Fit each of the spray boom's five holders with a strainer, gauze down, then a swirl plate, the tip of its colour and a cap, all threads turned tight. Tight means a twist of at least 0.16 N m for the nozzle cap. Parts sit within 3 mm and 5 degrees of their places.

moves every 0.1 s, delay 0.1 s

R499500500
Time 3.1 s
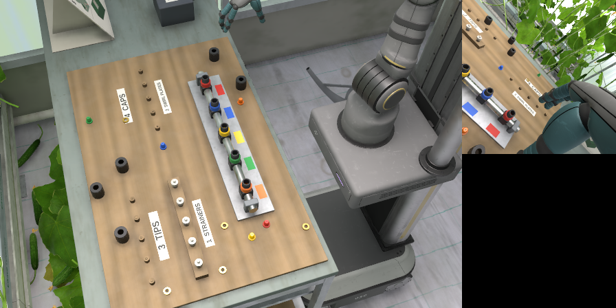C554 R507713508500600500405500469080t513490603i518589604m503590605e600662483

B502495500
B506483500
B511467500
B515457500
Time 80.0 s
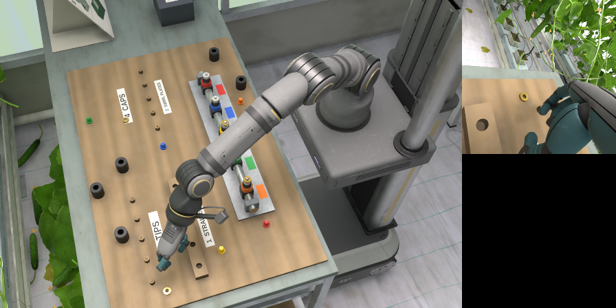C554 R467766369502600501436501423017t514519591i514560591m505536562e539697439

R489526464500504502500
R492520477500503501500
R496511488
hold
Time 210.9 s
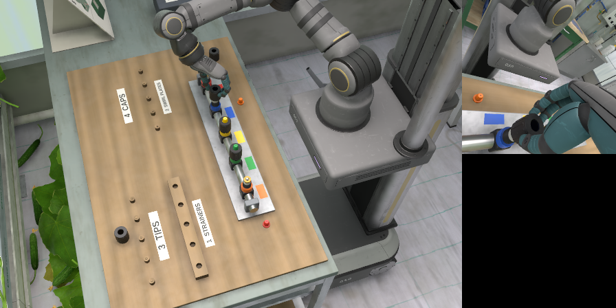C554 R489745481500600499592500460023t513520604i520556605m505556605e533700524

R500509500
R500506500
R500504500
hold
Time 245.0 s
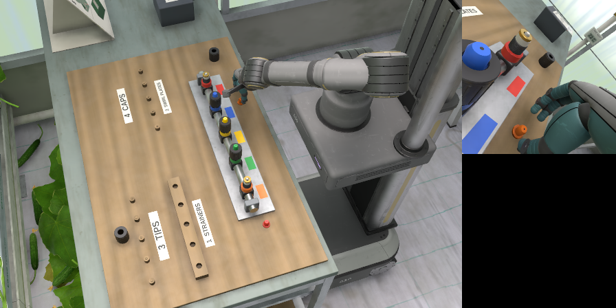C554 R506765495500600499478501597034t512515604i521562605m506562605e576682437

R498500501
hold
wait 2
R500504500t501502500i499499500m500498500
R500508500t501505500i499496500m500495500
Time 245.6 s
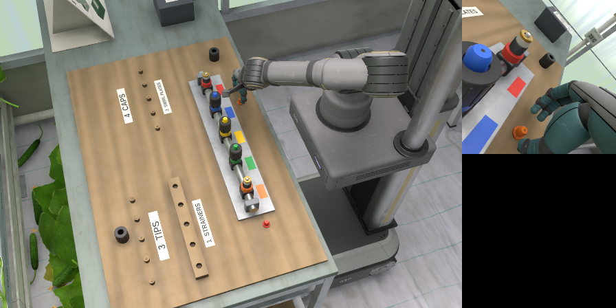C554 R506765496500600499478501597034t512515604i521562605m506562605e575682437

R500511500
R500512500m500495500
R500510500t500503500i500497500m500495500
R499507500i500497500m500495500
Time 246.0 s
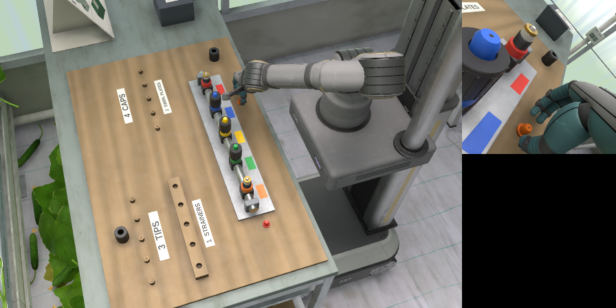C554 R506769495500600500478500597024t513520604i520558605m506556605e573683436

Rt500503500i500497500m500495500
Rt500503500i500497500m500495500
Rt500503501i500497501m500495500
Rt500503501i500497501m500495500
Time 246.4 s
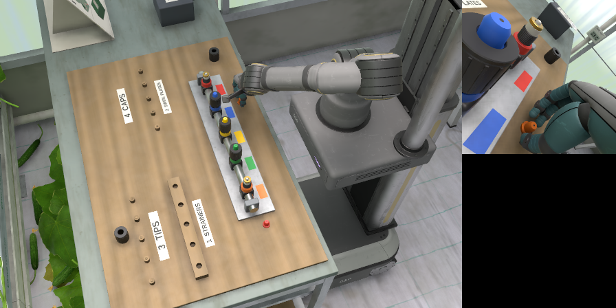C554 R506770495500600499478500597017t513523604i520555605m506551605e573683436

Rt500504500i500496500m500495500
Rt500506500i500494500m500495500
Rt500506500i500494500m500495500
Rt499500500i500495500m500499500
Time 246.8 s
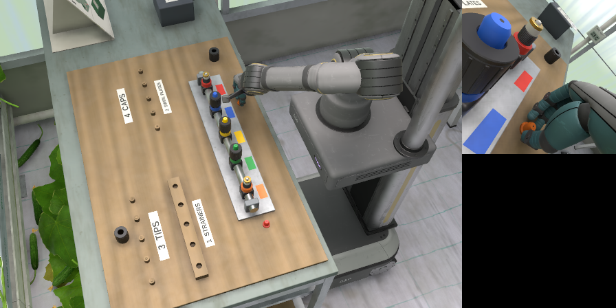C554 R506770495500600499478501597008t513527605i520550606m506545606e573683436

R500494501i500494499
R500487499t500504499i500498500m499497499
R500475494t501510497i500498499m499495498
R499465486t501512497
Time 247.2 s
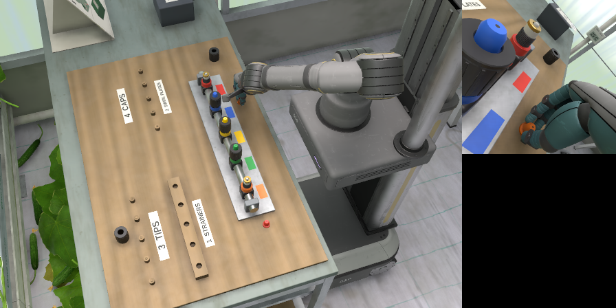C554 R506767495500600499478501597006t513526605i520546606m505545606e576682436

R500459473i499497498
R500458461i498495498m500496498
R501461450t501509498i498493498m500495498
R500465444t501510497m500495497
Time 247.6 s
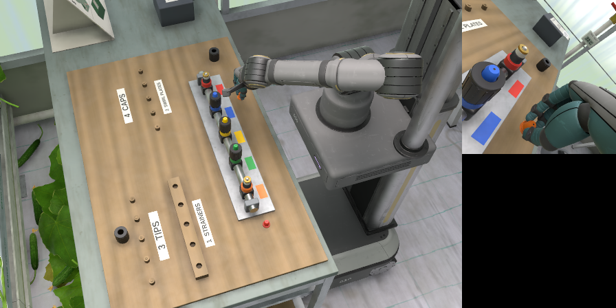C554 R507753484499600499478500597004t513529605i520548606m505543606e587684436

R501470440
R500474438
R501478437500500499500
R500481436
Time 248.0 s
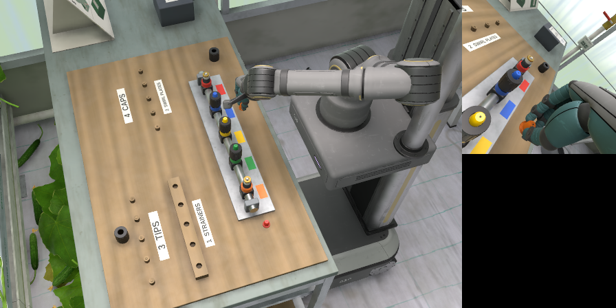C554 R507744466499600500478500597003t513529605i520547606m505543605e594687435

R500486435
R500489434
R500495433
R501499434
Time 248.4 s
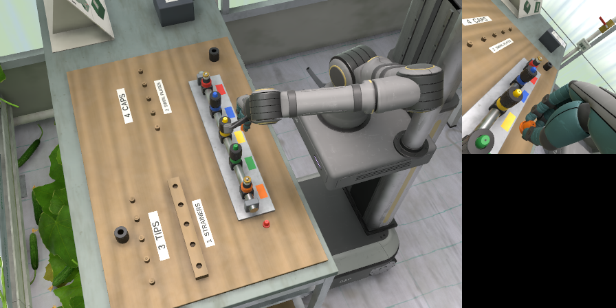C554 R508739444500600500478500597003t513529605i520548606m506543605e594690433

R500506438
R500511446
R499514460
R499513474
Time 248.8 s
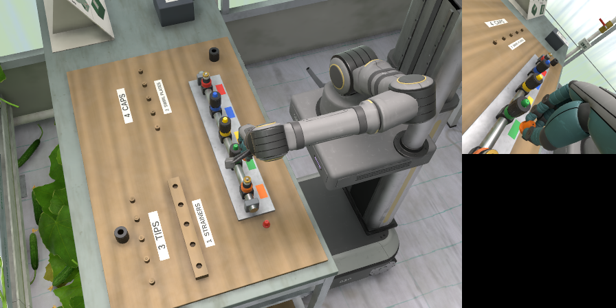C554 R509741424500600501478499597003t513529605i520548606m506543605e590695428

R499508487
Ri498493497m500496499
hold
hold
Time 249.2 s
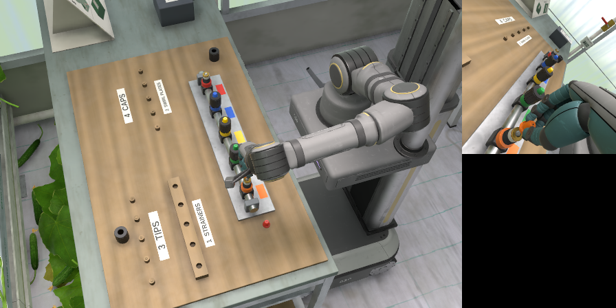C554 R509743419500600500478500597004t513529605i520547606m506543606e589696427

R501504501502500500500
R502507501504500500500
R502510500
R501509500
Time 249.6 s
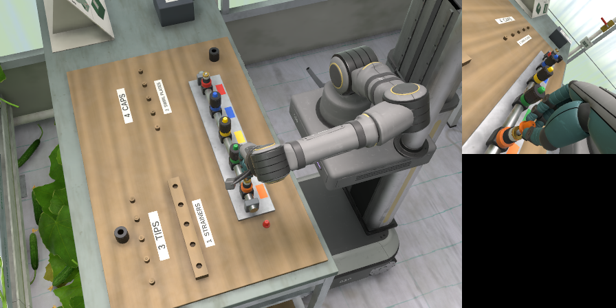C554 R510745419500600503478498597004t514529605i520548606m506543606e589698427

R499507501
R499506501
R499504501
hold
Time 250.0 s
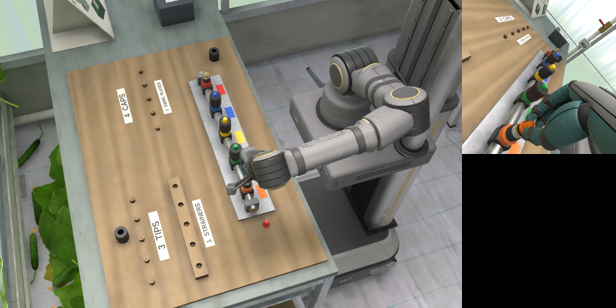C554 R510748419500600503478497597004t514529605i520547606m506543606e589699426

R499501501
hold
hold
hold
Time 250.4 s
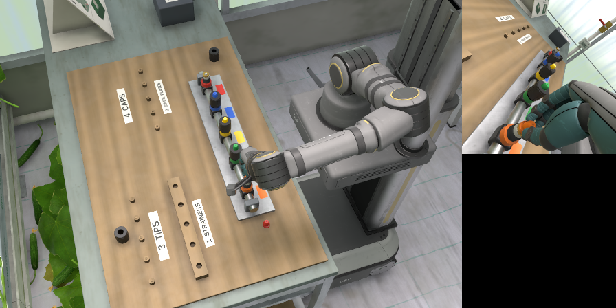C554 R510748419500600503478497597004t514529605i520547606m506543606e589699426

hold
Rt500508498i499495498m499497498
R500500501500499500500t500503499i500498499m500499499
Rt500499500i500501500m500501500
R500498501t500499500i500501500m500502500
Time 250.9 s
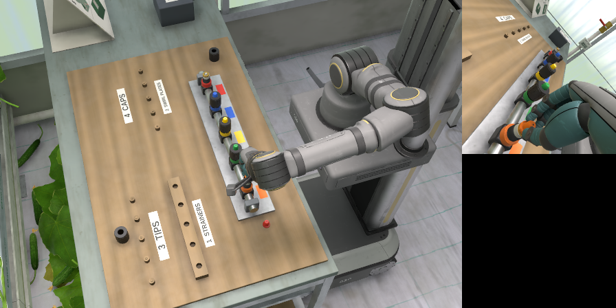C554 R510748419500600504477497597005t514528605i520548606m506544606e589699426

R499494501t500498500i499502500m500502500
R498488500t500498500i500502500m500503500
R494486499500498500500t500495500i500506500m500508500
R488487496500494500500t500490500i500510500m500515500
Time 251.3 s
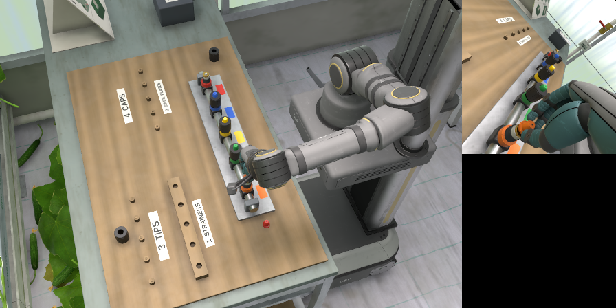C554 R510745418500600504476496597011t514525605i520551606m506547606e589698427

R474491492500487500500t499486500i500514500m500517500
R459495487500478500500t499484500i500515500m500518500
R446500482499468500500t499490500
R439505479499460499500t500496499
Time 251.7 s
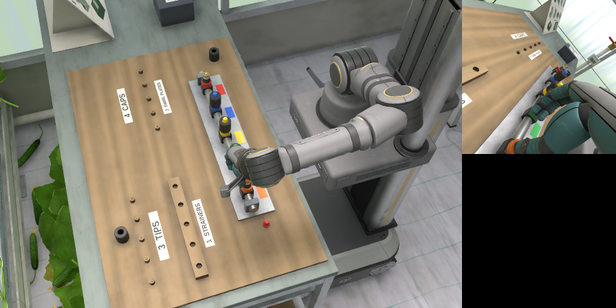C554 R499743414499600504457496590045t512509605i520567606m506567606e583697426

R436508478499453499500
R435510478499448500500
R435511478498445500500
R435513477498443500500
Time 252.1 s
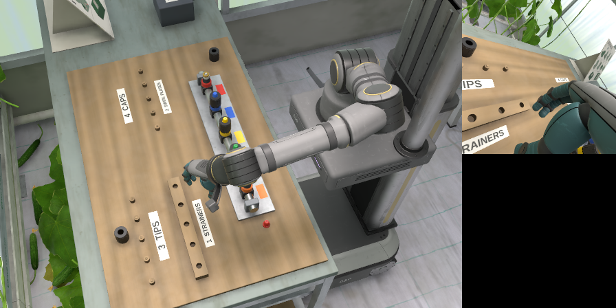C554 R478746406500600503415498553047t513509604i520569606m506570606e573695427

R435516478498443500500
R436518478498444500500
R436519478498447500500e433505524
R437519479498451500500e429522523
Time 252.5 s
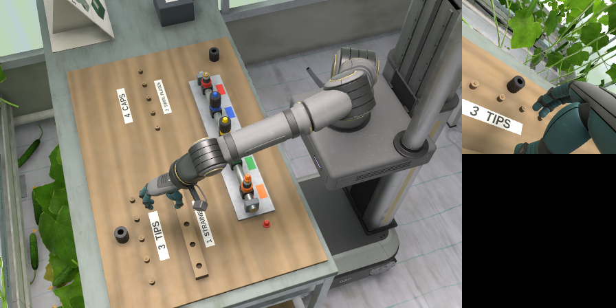C554 R457752398501600502400501492047t513509604i520569606m506570606e554692433

R441521481498459501500e431539520
R448522484498466501500e435552521
R461520488498476500500e448553522
R474517492499484500500e461545521
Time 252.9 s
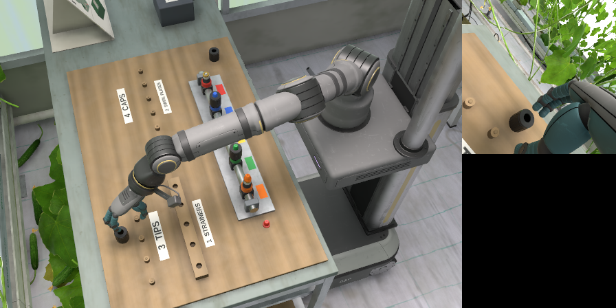C554 R438759392500600501413500450047t513509604i520569606m506570606e532707439

R487511495e478528514
Re490514507
R499501499499499500500
hold
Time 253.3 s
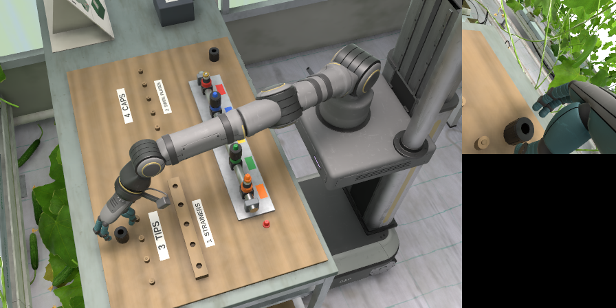C554 R436762391500600501416500446047t513509604i520569606m506570606e526714443

R500499501
hold
R500502501t500506501i500496500m500494500
R500506501
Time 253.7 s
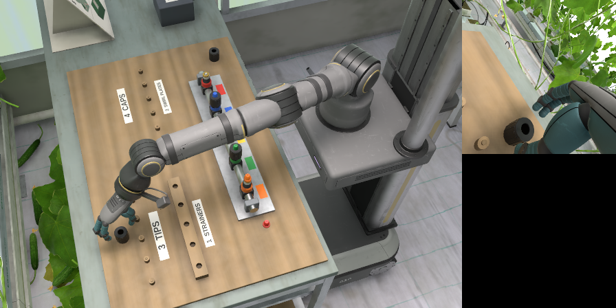C554 R436762391500600500416500446046t513510604i520569606m506569606e526714443

R499509501t500505500i500495499
R499511501t500504500i500495500m500494500
R499510501499500500500t500505500i500495500m500494500
R500508500t500504500i500495500m500494500e502504496
